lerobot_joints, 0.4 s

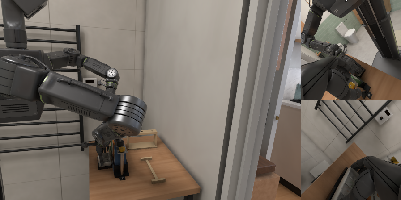R joints 74 30 -122 115 27 -27 37, 341 18 31, 8 4 -100, 13 99 5, 81, tips 13 -13 102, 18 88 105, 4 87 105, -10 88 103, -23 81 89. L joints 108 55 -121 107 134 -64 -87, 412 185 218, 0 1 -100, 49 87 0, 36, tips 13 -15 104, 20 -64 105, 5 -63 105, -8 -34 55, -18 -33 50. Torso joints 785. Base. Camera 155 -821 517, 45 86 -23, 89 -45 4
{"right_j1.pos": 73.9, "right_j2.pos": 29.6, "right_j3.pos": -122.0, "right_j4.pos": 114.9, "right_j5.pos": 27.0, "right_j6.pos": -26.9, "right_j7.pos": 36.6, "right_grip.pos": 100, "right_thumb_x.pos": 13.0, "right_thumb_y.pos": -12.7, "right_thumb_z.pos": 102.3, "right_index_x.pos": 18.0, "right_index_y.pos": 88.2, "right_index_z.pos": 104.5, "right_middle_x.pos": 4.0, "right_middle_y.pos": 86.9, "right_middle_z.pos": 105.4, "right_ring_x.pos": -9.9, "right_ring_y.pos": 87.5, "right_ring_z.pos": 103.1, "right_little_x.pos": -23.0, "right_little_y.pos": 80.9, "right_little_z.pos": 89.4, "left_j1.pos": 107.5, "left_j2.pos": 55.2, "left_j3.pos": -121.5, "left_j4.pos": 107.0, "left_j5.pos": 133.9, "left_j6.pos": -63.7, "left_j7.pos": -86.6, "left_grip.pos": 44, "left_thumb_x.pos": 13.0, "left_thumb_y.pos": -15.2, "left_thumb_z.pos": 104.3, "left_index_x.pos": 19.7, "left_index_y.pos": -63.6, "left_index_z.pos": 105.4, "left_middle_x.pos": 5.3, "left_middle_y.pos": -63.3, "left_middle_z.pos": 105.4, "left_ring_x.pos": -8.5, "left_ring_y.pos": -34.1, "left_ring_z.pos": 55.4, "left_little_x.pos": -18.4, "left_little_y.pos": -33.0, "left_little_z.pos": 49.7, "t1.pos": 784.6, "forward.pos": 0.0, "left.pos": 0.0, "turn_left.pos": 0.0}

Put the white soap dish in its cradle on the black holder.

{"right_j1.pos": 73.5, "right_j2.pos": 29.2, "right_j3.pos": -122.4, "right_j4.pos": 113.9, "right_j5.pos": 27.4, "right_j6.pos": -26.4, "right_j7.pos": 36.4, "right_grip.pos": 90, "right_thumb_x.pos": 10.5, "right_thumb_y.pos": 1.2, "right_thumb_z.pos": 104.0, "right_index_x.pos": 17.8, "right_index_y.pos": 72.2, "right_index_z.pos": 107.9, "right_middle_x.pos": 4.3, "right_middle_y.pos": 72.9, "right_middle_z.pos": 105.3, "right_ring_x.pos": -9.7, "right_ring_y.pos": 84.8, "right_ring_z.pos": 103.2, "right_little_x.pos": -22.9, "right_little_y.pos": 80.9, "right_little_z.pos": 89.5, "left_j1.pos": 107.5, "left_j2.pos": 55.2, "left_j3.pos": -121.5, "left_j4.pos": 107.0, "left_j5.pos": 133.9, "left_j6.pos": -63.7, "left_j7.pos": -86.6, "left_grip.pos": 45, "left_thumb_x.pos": 12.9, "left_thumb_y.pos": -15.1, "left_thumb_z.pos": 104.9, "left_index_x.pos": 19.7, "left_index_y.pos": -63.5, "left_index_z.pos": 105.4, "left_middle_x.pos": 5.2, "left_middle_y.pos": -63.3, "left_middle_z.pos": 105.3, "left_ring_x.pos": -8.5, "left_ring_y.pos": -34.1, "left_ring_z.pos": 55.5, "left_little_x.pos": -18.3, "left_little_y.pos": -33.4, "left_little_z.pos": 49.2, "t1.pos": 784.7, "forward.pos": 0.0, "left.pos": 0.0, "turn_left.pos": 0.0}
